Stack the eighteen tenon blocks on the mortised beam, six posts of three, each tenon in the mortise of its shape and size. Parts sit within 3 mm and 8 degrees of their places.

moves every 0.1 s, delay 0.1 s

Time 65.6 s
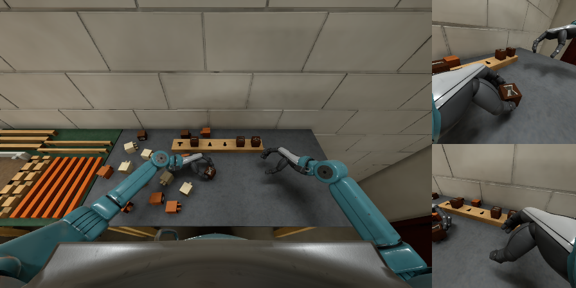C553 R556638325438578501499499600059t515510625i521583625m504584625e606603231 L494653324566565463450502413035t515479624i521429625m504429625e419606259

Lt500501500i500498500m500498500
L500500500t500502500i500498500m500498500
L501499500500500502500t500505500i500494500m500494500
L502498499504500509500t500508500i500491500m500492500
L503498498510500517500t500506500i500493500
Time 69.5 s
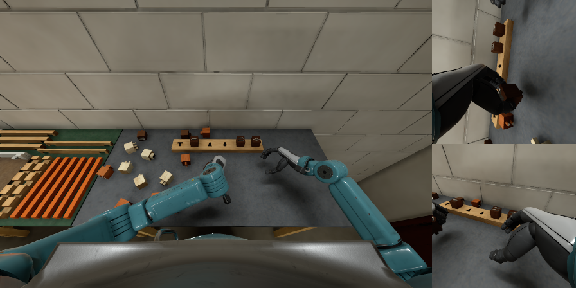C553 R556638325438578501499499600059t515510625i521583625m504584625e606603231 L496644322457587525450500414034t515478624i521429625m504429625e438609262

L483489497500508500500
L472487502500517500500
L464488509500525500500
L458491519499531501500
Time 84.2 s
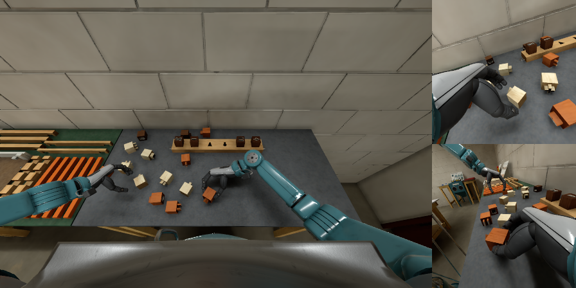C553 R497649298462565434413500550034t515521624i521570625m504571625e576609261 L411643308544590508519500402059t515490625i521417626m504416625e368555230

L498501501500498500500
hold
Rt502526492
R502498502 L498500500500499500500
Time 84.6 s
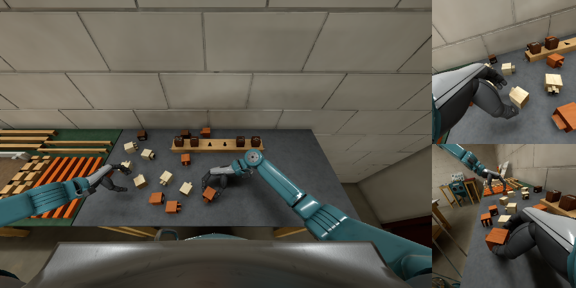C553 R497648298462565434413500550034t515521624i521570625m504571625e576609261 L410643308544589509521500402059t515490625i521417626m504416625e369555229

R507493509502502499500 L489500501501494499500
R515487518506505497500 L479500502501487497500
R524481527512510492500 L471500501501479496500
R531479534518514486500 L466499502502472495500
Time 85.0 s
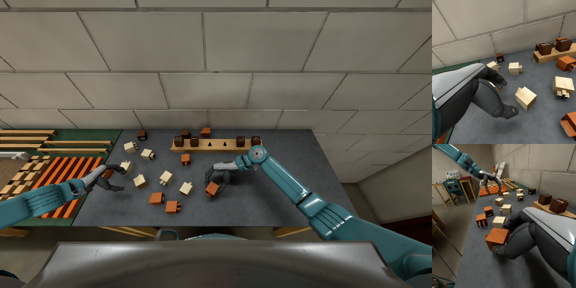C553 R501645304461570440416500554034t515521624i521570625m504571625e579608262 L404643309545588516533500406059t515490625i521417626m504416625e369556226

R534479537521518482500 L462499501504467494500
R533481537522520480500 L462500501505464494500
R532484537521520478500 L462502502505464495500
R530487537519520476500 L464503505506465496500
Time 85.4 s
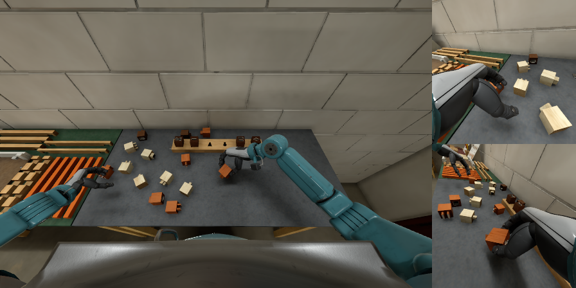C553 R517637323475594478436501577034t515521624i521570625m504571625e592604262 L386642311536582544577499437059t515490625i521417626m504416625e378573208

R530489537517520474500 L466506507506467497500e535549490
R529490537515520473500 L471508509506471498500e531543501
R529492538513520471500t501526493 L478510510504480499500e522532509
R528494540511521470500 L485509510502489499500
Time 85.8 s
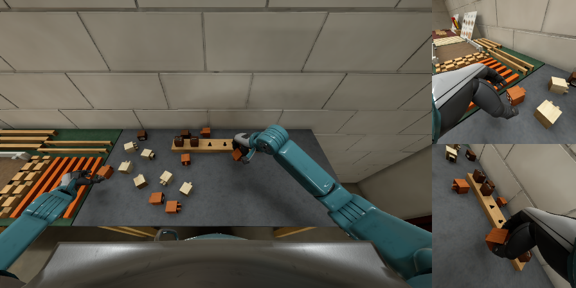C553 R531632340510599503462501592034t515521624i521570625m504571625e588602269 L372645314518577561596499473059t515490625i521417626m504416625e390590207

R529495542509521470500 L493505507501495500500
R530497542506520470500
R531500541503518472500
R528503538502514476500 L500500500
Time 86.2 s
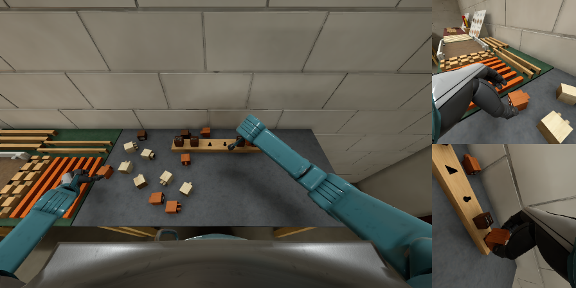C553 R544630356547588505488501599034t514521624i521570625m504571625e579598279 L370646316515577562597500477059t515490625i521417626m504416625e392592209

R521507528501509484500
R513509516500504492500
R506508506
R501505501
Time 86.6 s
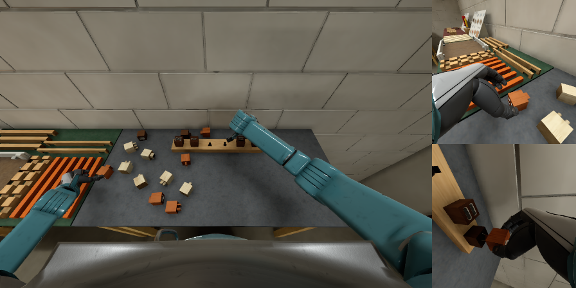C553 R552632366563577499500501600034t514521624i521570625m504571625e570592287 L370646315515577562597500477059t515490625i521417626m504416625e392592209

hold
R500502500
hold
hold
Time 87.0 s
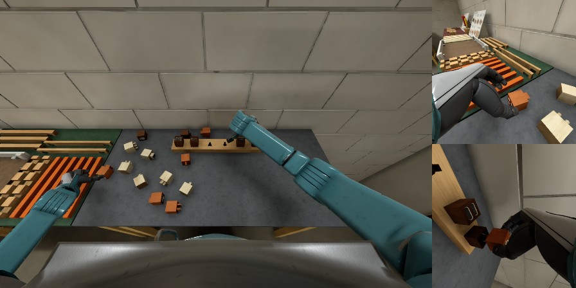C553 R552633366563577500499501600034t514521624i521570625m504571625e570592287 L370646316515577562597500477059t515490625i521417626m504416625e392592209

hold
R500503499
R500505499500500501500
R500506500
R500505500
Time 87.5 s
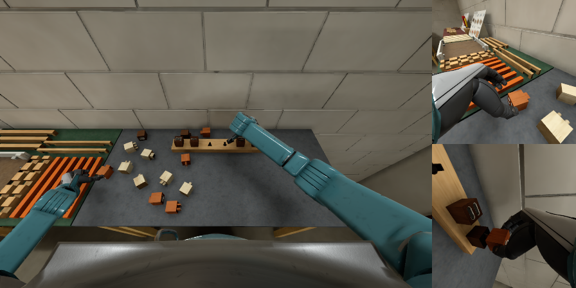C553 R552635366563578500499501600034t514521624i521570625m504571625e570593286 L370646316515577562597500477059t515490625i521417626m504416625e392592209

R499506500
R499508500
R500510500
R500508500
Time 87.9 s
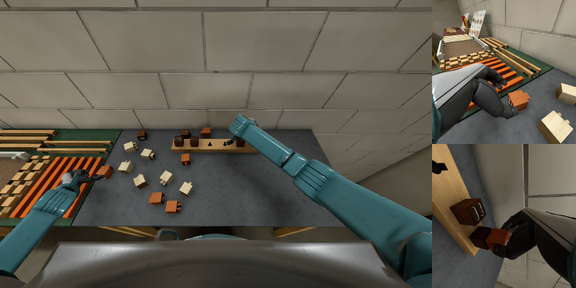C553 R552637366563578499499501600034t514521624i521570625m504571625e569593286 L370646316515577562597500477059t515490625i521417626m504416625e392592209

hold
hold
hold
Rt502520495i500487497m501493498 L501507505t500497500i500503500m500503500
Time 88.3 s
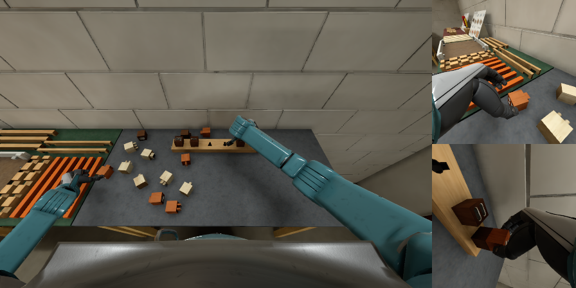C553 R552638366563578500499501600034t514521624i521570625m503571625e569593286 L370646316515577562597500477059t515490625i521417626m504416625e392592209

Rt501507499i500496499m500498499 L502514509t500495500i500505500m500505500
Rt500499500i500501500m500501500 L503518513t500495500m500505500
Rt500499500m500501500 L503518513t500496500i500505500m500505500
R501501500t500499500i500502500m500502500 L503516511t500496500i500505500m500505500
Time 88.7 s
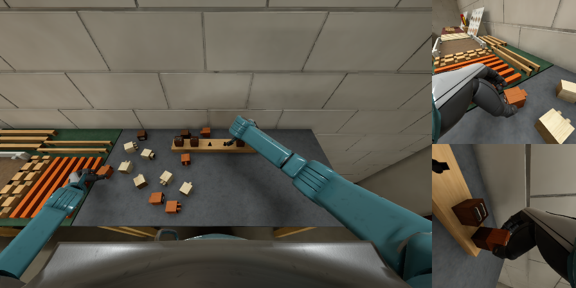C553 R552638366563578500499501600037t513519624i521571625m503572625e569593286 L371652319515577562597500477050t515486625i521421626m504421625e394596213

R500499500t500498500i500502500m500503500 L502512508t500496500i500505500m500505500
R495491500t501495500i500506500m500506500 L501506505t500496500i500506500m500505500
R490482498t501494500i500507500m500506500 Lt500496500i500506500m500505500
R492471490500498502500t501496500 L500500500t500495500i500506500m500505500
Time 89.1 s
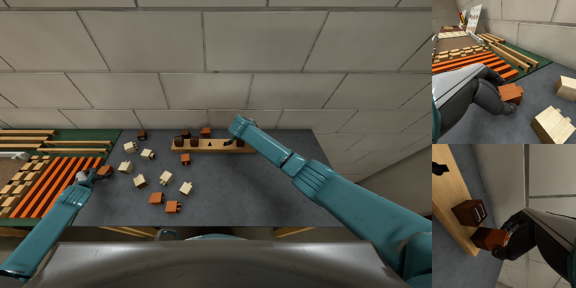C553 R550635365563578500499501600047t514515624i521577625m504577625e568593286 L372656322515577562597500477039t515482625i521428626m504428625e397599217

R498464480500494504500 Lt500500499i500501500m500505500
R509467469499488509500t501500500m501501500 L501497499t500494499i499504499m500501499
R518474460498483512500e559506471 L501494500t501484496i499510497m500504498
R521482458497481513500t501496500i500504500m500505500 L500489500t502474493i499516495m500506497
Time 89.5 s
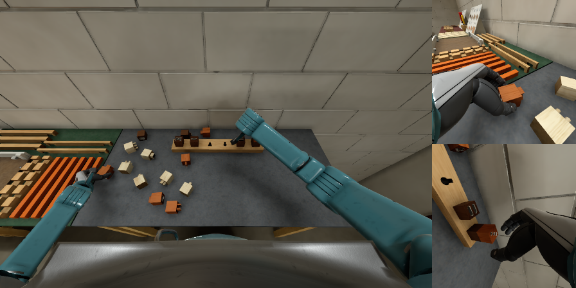C553 R552622354552585509483501599051t515513624i521579625m504579625e585595279 L372655322515577562597500477036t515481624i521430625m504429625e397599217

R520489462496480512500 L500484500t502473493i500517495m500508497e491492497
R516495470496484510500 L500483500m500509497e490491496
R512497479497489507500i500502500 L500485500e492492497
R507499488498494504500 L500490500t503474493i499517495
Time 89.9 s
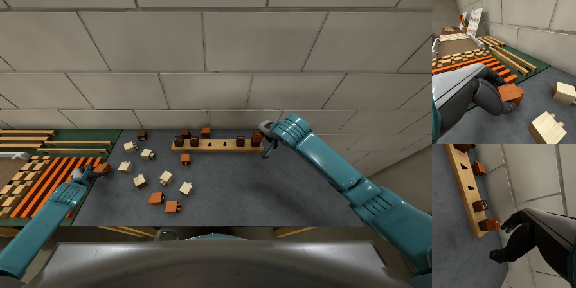C553 R558619342538591515462501592059t515510624i521583625m504584625e601595269 L372650322515577562597500477035t515480624i522431625m504430625e394596216

hold
hold
hold
hold
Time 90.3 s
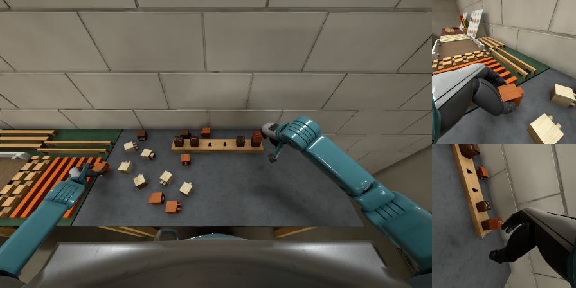C553 R559619340535592515458501591060t515510624i521584625m504584625e605594265 L372648322515577562597500477035t515480624i521431625m504430625e393595215

R500500492 L506492504499501501500
R500500483 L515484509497504501500
R500500475 L527477516491509503500
R500500471 L538474522484514505500
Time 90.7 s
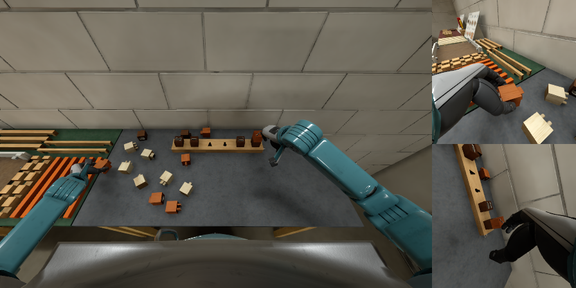C553 R559619336535592515458501591060t515510624i521584625m504584625e606594263 L376644325517579559596500473035t515480624i521431625m504430625e391594217

R500500474 L545474526479519509500
R501500481 L547477528477522512500
R500500490 L547481528476523514500
L547484527477523516500
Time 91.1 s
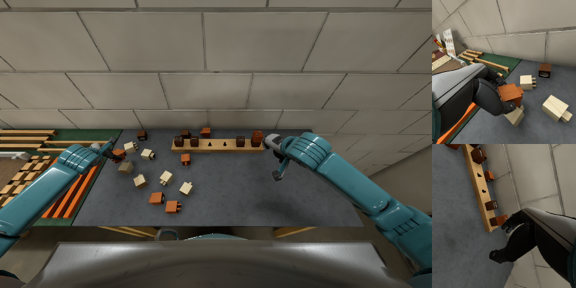C553 R559619326535592515458501591060t515510624i521584625m504584625e610594257 L395634335516595528585501447035t515480624i521431625m504430625e385589235

R500501500 L548486526479524518500
L548488526481524519500
L548490526483523521500
L549492525485523522500
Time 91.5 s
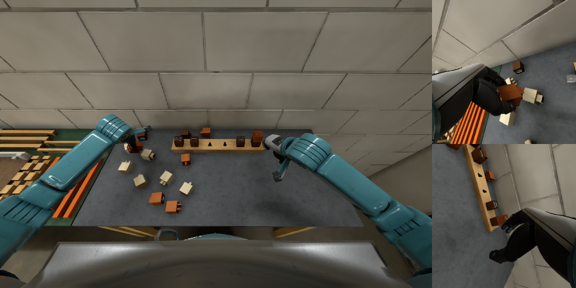C553 R559619326535592515459501591060t515510624i521584625m504584625e610594257 L414629344493600495562501421035t515480624i521431625m504430625e394590261

L550494524487524524500
L550497524489524525500e543490542
L551500524492523526500e546490536
L552503523494522525500e550492529
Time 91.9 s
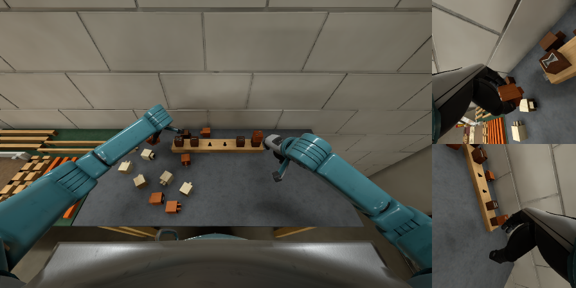C553 R559619326535592515459501591060t515510624i521584625m504584625e610594257 L434627355455588486531501405035t515480624i521431625m504430625e412588281

L552508522496520523500e551494522
L547512520498517519500
L534513515500512512500
L520513509500506505500
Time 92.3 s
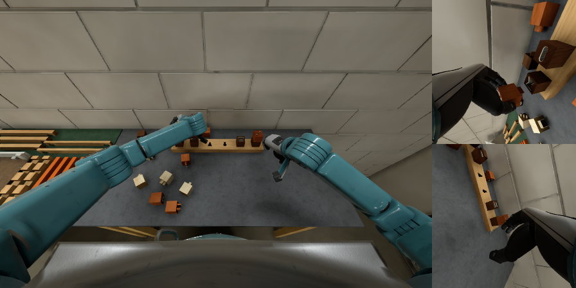C553 R559619325535592515459501591060t515510624i521584625m504584625e610594257 L453629364427568498504501400035t515480624i521431625m504430625e434584291

L508511503
L502508500
hold
hold
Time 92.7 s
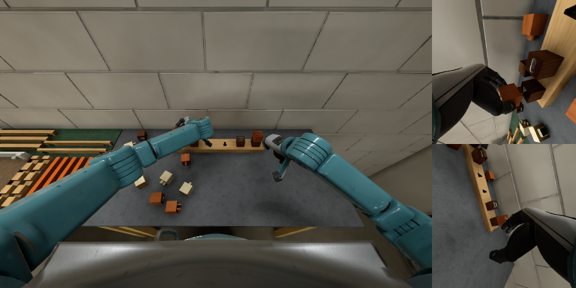C553 R559619325535592515458501591060t515510624i521584625m504584625e610594257 L456633366425566500501501400035t515480624i521431625m504430625e441585292

hold
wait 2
L500502500500501500500
L499504500
L499506500t501474493m501508498
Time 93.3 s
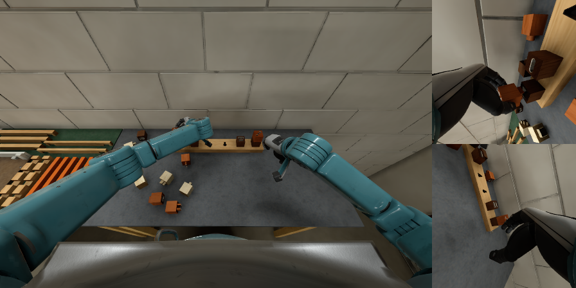C553 R559619325535592515459501591060t515510624i521584625m504584625e610594257 L456634366425567500500501400035t515480624i521431625m504430625e440585292

L500506500
L501506500
L500507500
L500508500
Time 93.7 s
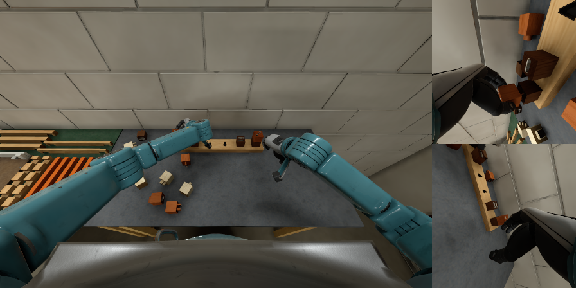C553 R559619325535592515459501591060t515510624i521584625m504584625e610594257 L456636366425567501500501400035t514479624i521431625m504430625e441586291

L500508500
hold
L500502500
hold
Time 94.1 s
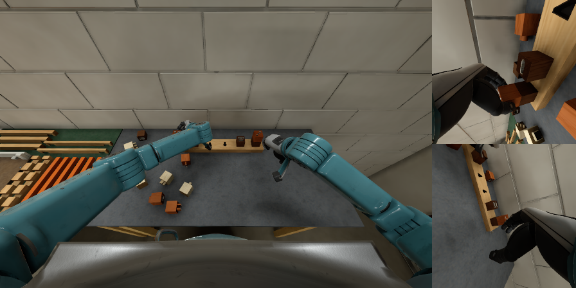C553 R559619326535592515459501591060t515510624i521584625m504584625e610594257 L456639366425567501500501400035t514479624i521431625m504430625e442586291

hold
L500501499t503480496i499513497m500507498
L500500499t501493499i500504499m500502499
Lt500501500i500499500m500499500
Lt500501500i500499500
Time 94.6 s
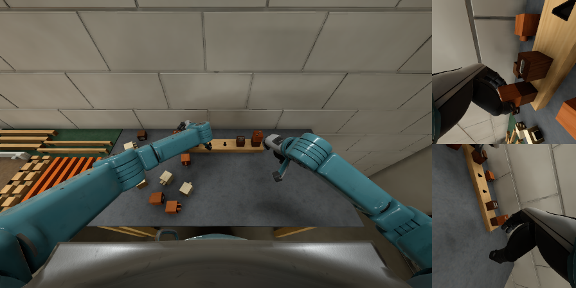C553 R559619325535592515459501591060t515510624i521584625m504584625e610594257 L456639365425567501500501400036t514480624i521430625m504429625e442586291

Lt500502500i500498500m500498500
L500498500t500502500i500498500m500498500
L505493500t500505500i500494500m500494500
L510486500t501505500i500493500m500493500
L514477495t501503500i500494500
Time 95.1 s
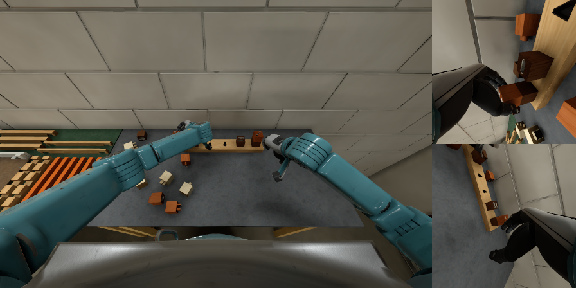C553 R559619325535592515458501591060t515510624i521584625m504584625e610594257 L457637365425567501500501400045t514484624i521425625m504424625e443586291

L512470487
L504470472
L495475460500500500500t500502500i500498500m500498500e468504493
L489486456t500504500i500496500m500496500
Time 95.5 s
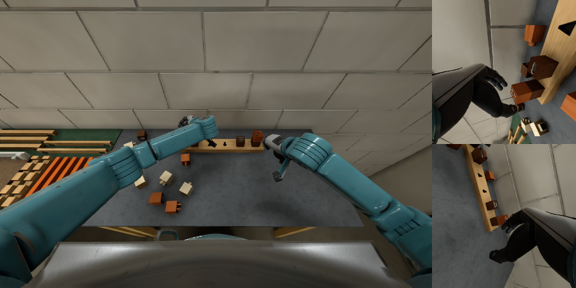C553 R559619325535592515458501591060t515510624i521584625m504584625e610594257 L461626359426567501500502400051t515486624i521421625m504420625e439586291

L488497459i500496500
L491506469
L494509480
L497507490
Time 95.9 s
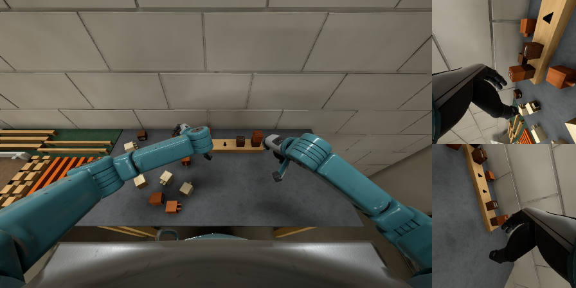C553 R559619326535592515459501591060t515510624i521584625m504584625e610594257 L457624342426567502499502400059t515490624i521417625m504417625e427590285

L498503496
hold
hold
B500501499
B497506490
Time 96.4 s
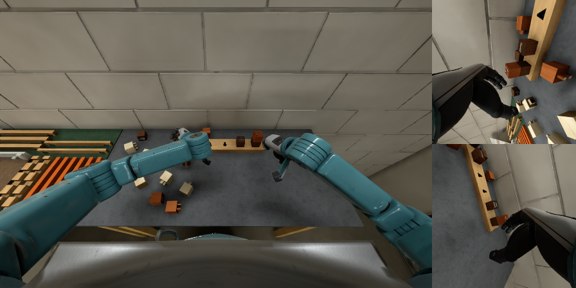C553 R559619326535592515459501591060t515510624i521584625m504584625e610594257 L456626341426567501500501400059t515490624i521417625m504416625e426591285

B493516473
B490526456
B488534445
B487536441
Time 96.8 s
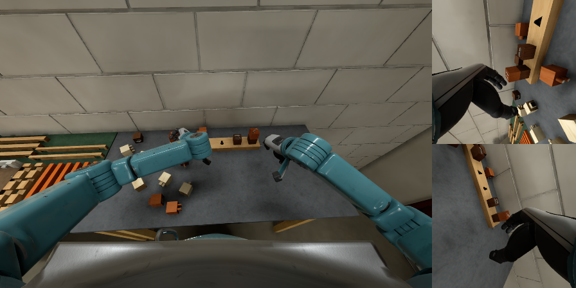C553 R559619326535593515458501591060t515510624i521584625m504584625e609594257 L456625341425567501500501400059t515490624i521417625m504416625e426591285

B488534444
B491527454
B494517470
B497507488
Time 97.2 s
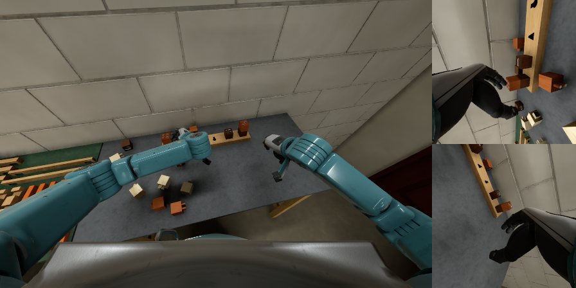C553 R559619326535592515458501591060t515510624i521584625m504584625e610594257 L456625341426567501500501400059t515490624i521417625m504416625e427591285

hold
hold
hold
hold
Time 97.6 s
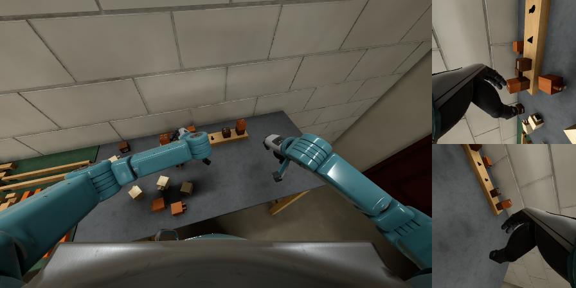C553 R559619326535592515459501591060t515510624i521584625m504584625e610594257 L456625341426567501500501400059t515490624i521417625m504416625e426591285

hold
hold
L497491501500497499500
L491483502500496498500e499504496
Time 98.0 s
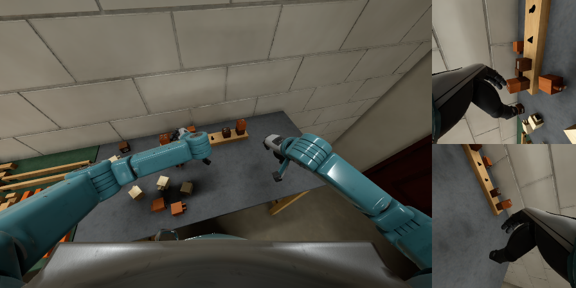C553 R559619326535592515459501591060t515510624i521584625m504584625e610594257 L456625340426567501500501400059t515490624i521417625m504416625e426590285

L474482506500503498500e478504488
L458488509499514497500e450496482
L449493512499525497500e429484475
L448497512499532497500e422474465
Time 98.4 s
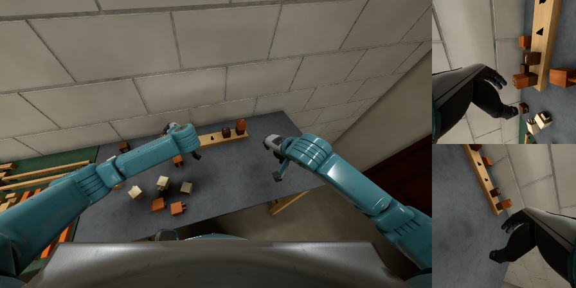C553 R559619326535592515458501591060t515510624i521584625m504584625e610594257 L446619343428569505494501400059t515490624i521416625m504416625e416591281

L449500511499535497500e424465458
L450503509499535497500e433457456
L448508509498535498500e446453457
L448510509498534498500e461454465
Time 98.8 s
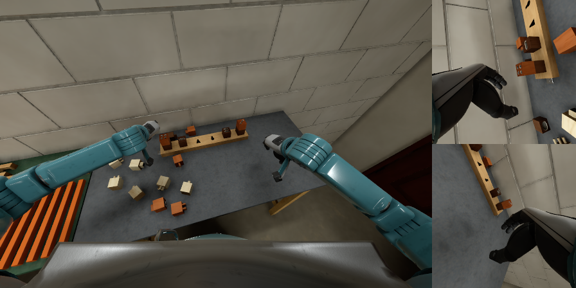C553 R559619326535592515458501591060t515510624i521584625m504584625e610594257 L425619349441572536448500414059t515490624i521416625m504416625e386577264

L458510507499525497500
L470508505499516498500
L477509503499511499500
L478509503499510499500
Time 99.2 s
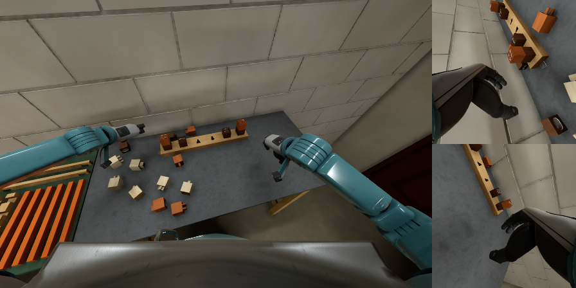C553 R559619326535592515459501591060t515510624i521584625m504584625e610594257 L408623353461574554419500441059t515490624i521416625m504416625e374561254

L479510502498510499500
L480509503499508499500
L483509502
L486510501500502500500
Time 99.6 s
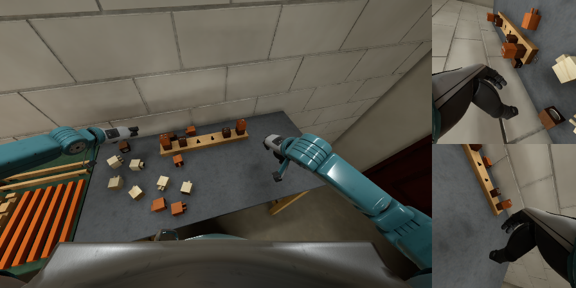C553 R559619326535592515459501591060t515510624i521584625m504584625e610594257 L400627354468575557413500451059t515490624i521416625m504416625e373556256

L488511500499502500500
L488510501499502500500e502507501
L488511500499502500500e502512498
L488511500500502500500
